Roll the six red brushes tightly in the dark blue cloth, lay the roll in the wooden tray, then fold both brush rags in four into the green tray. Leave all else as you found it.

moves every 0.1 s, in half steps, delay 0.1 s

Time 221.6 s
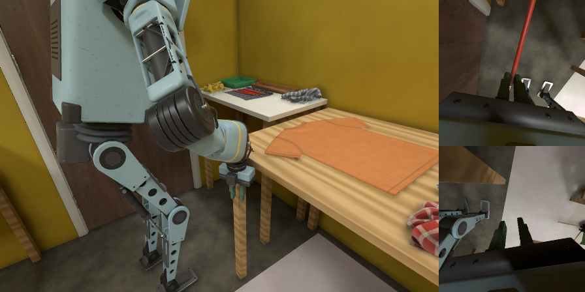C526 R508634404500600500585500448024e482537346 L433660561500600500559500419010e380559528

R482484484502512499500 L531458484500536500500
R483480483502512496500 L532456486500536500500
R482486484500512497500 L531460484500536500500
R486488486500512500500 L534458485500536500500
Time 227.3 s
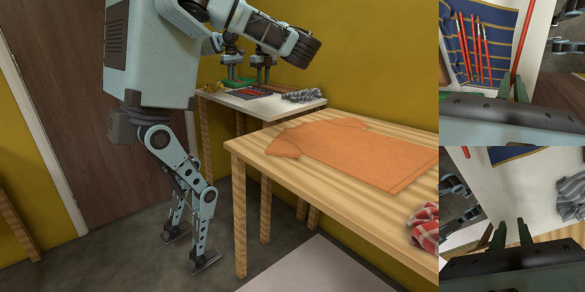C526 R552561521500600500592500538024e569518448 L518561576500600500408500460010e448526600

B537505500
B526503500
R496498495 B514501500
B503500505
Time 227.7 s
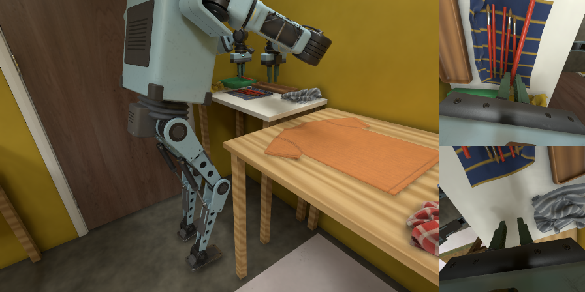C526 R562561531500600500592500539024e577518457 L528561587500600500408500460010e456526608

B499500519
L496498498 B499500535
B500500545
B501500543
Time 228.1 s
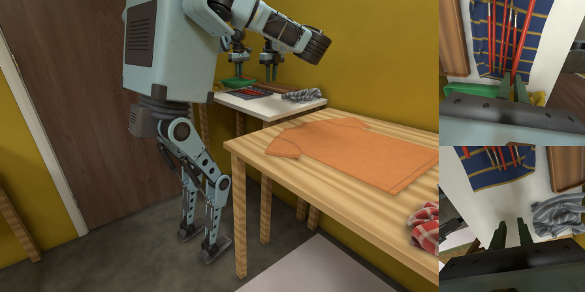C526 R559561536500600500590500544024e580518464 L523561590500600500411500455010e451526608

B501500529
hold
hold
hold
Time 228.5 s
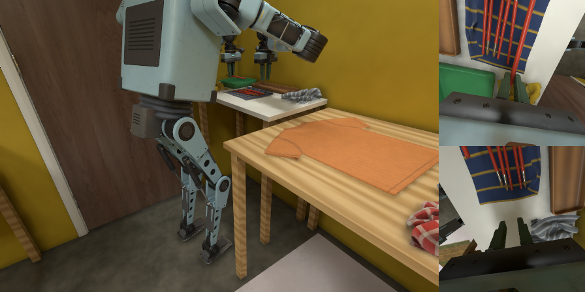C526 R555561546500600500586500552024e582518475 L514561596500600500415500447010e440526607

hold
hold
hold
L504512489e503496503
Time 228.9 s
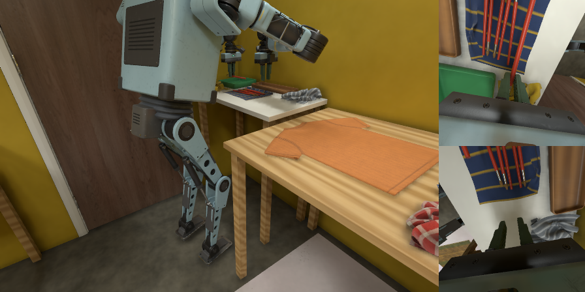C526 R555561546500600500586500551024e582518475 L514561596500600500415500448010e441526607

L511526475e507492505
L516540463e514492501
L518550453e518502490
L519554451e520516480
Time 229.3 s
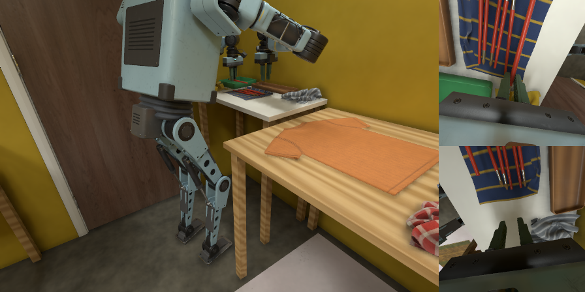C526 R556561546500600500586500551024e582518475 L518569588500600500415500448010e443525607

L517552455
L514546473
L508536491
L506528500
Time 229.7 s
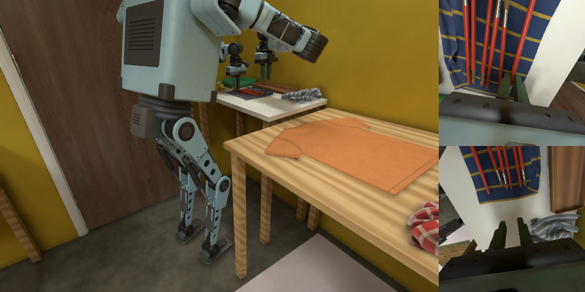C526 R556561546500600500586500551024e582518475 L520578582500600500415500448010e446529603

L508520504
L509512505
L511504507
L512500508
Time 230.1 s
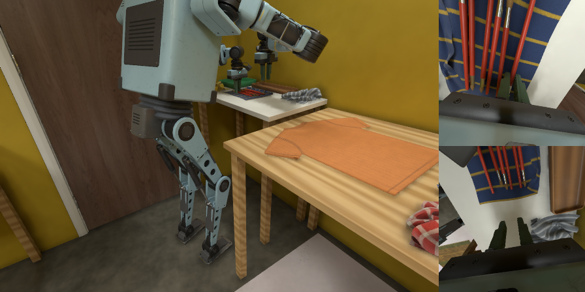C526 R555561546500600500586500551024e582518475 L522582583500600500415500448010e447530602

L512498508
L509492505
L508486504
L511480504
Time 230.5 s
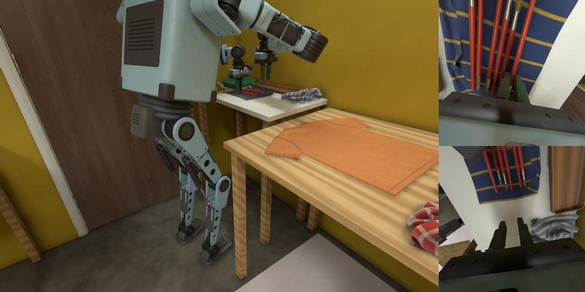C526 R555561546500600500586500551024e582518475 L524581584500600500415500448010e449529602

L516480507
L530488517
L542496525
L547500528
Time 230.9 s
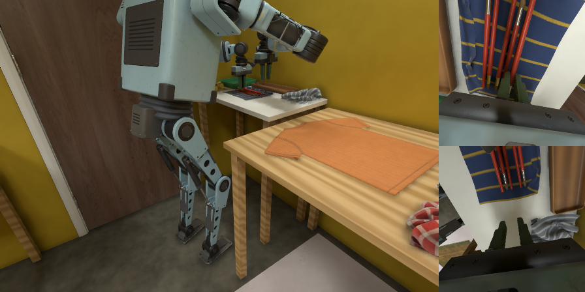C526 R555561546500600500586500551024e582518475 L531578588500600500415500448010e455526601

L543502526
L527506517
L509510505
L501510502
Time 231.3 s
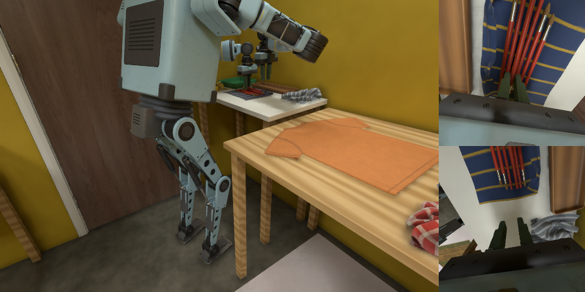C526 R556561546500600500586500551024e582518475 L537579591500600500415500448010e460524599

L500506500
L500504500
hold
hold
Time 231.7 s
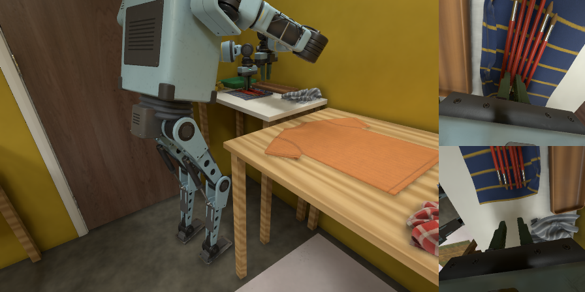C526 R555561546500600500586500551024e582518475 L537580591500600500415500448010e460524598

hold
L500500500500500500504
hold
hold
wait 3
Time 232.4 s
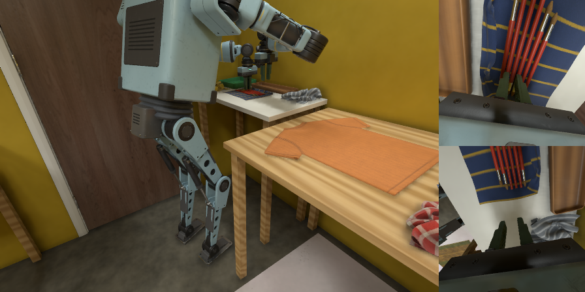C526 R555561546500600500586500551024e582518475 L537580591500600500415500448014e460524598

hold
hold
L500472503
L501448504
L501460504
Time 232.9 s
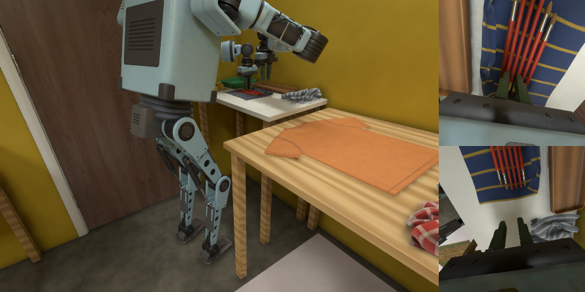C526 R555561546500600500586500551024e582518475 L537576592500600500415500448014e460522600

hold
hold
L500500500
R500500503
R504508515 L504500505
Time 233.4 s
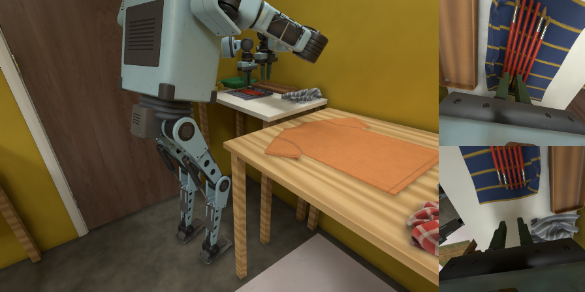C526 R555561546500600500586500551024e582518475 L537573592500600500415500448014e460522600

R509516529500500500497 L509502511
R511524548 L516504516
R515532561500498500500 L520504520
R516536565 L519504523
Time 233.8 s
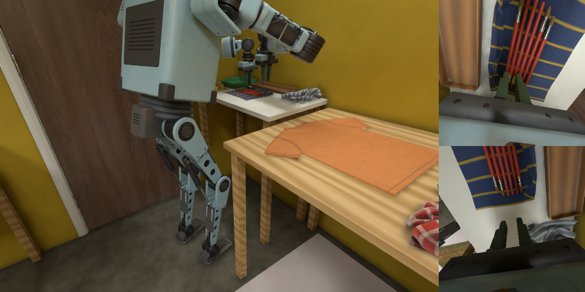C526 R558565554500600500586500551021e579519482 L539574595500600500415500448014e463520599

R517536564500500500496 L519504523
R516534565 L519504523
R516534562503498500500 L520504520500500500503
R514528551 L517504517
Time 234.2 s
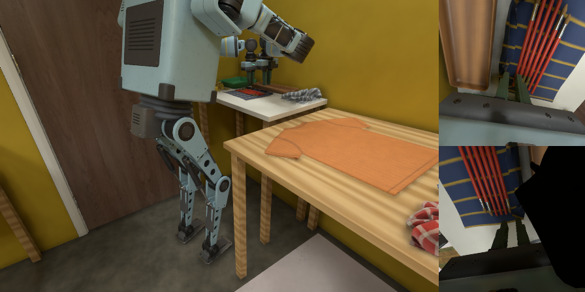C526 R561572566500600499586501552017e575520491 L543574599500600500415500448014e466519598

R510520536 L512504514
R504510520 L505500506
hold
hold
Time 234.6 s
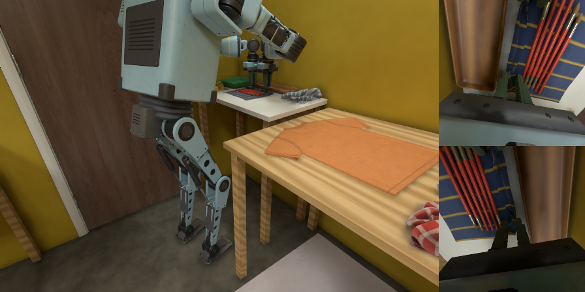C526 R563577574500600500585500553017e570520498 L546575602500600500415500448017e469517596

hold
hold
Le501510492
Le502524480
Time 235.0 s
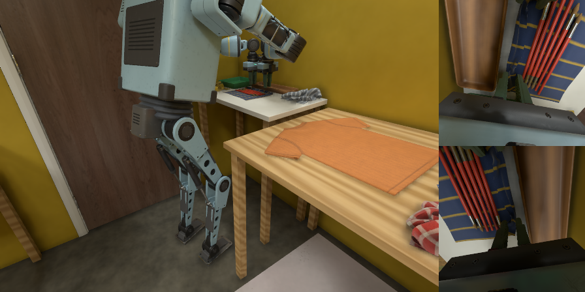C526 R563577574500600500585500553017e570520498 L546575602500600500415500448017e469517596

L502500499e502530475
Le504530473
Le504528471
Le506526469
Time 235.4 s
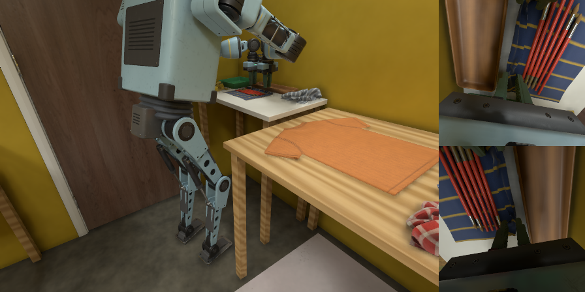C526 R563577574500600500585500553017e570520498 L546575602500600500415500448017e469523591

Le507524468
L500502500e509522467
Le510518465
Le510516465
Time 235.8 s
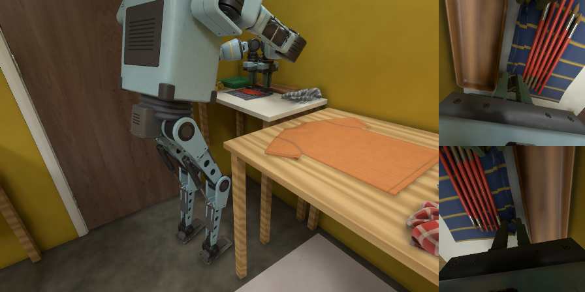C526 R563577574500600500585500553017e571520498 L546575602500600500415500448017e471528585

Le510512468
hold
hold
hold
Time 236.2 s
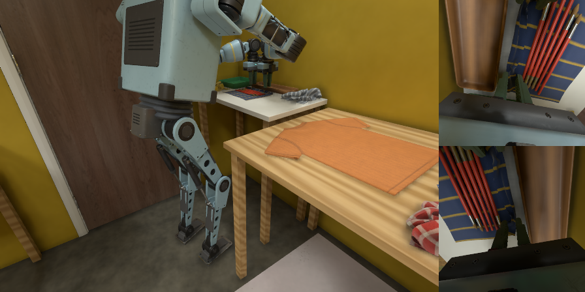C526 R563577574500600501585500553017e570520498 L546575602500600500415500448017e473530579

L484498506500500500495
L465498511
L446500517
L433500517500500500497
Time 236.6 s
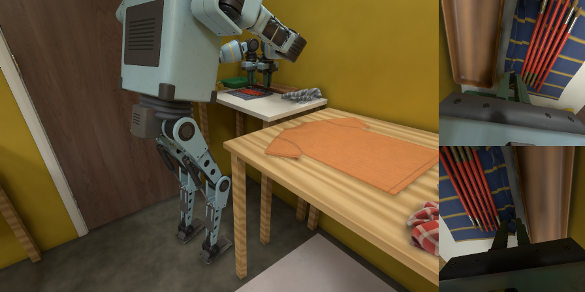C526 R563577574500600500585500553017e570520498 L541575603500600500415500448012e467535581

L425502510
L423506502
L428510498e440540493
L435512497
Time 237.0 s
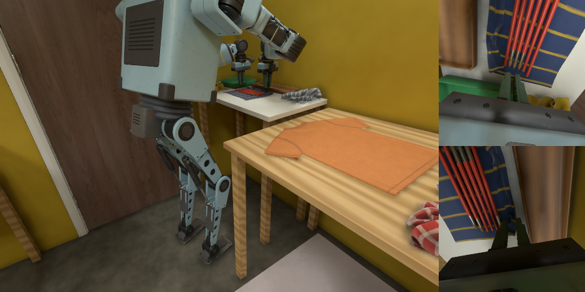C526 R563577574500600500585500553017e570520498 L527575605500600500415500448008e456542582

L459522498
L489530499500500500503
L502526496500500500503
L506516492500500500497
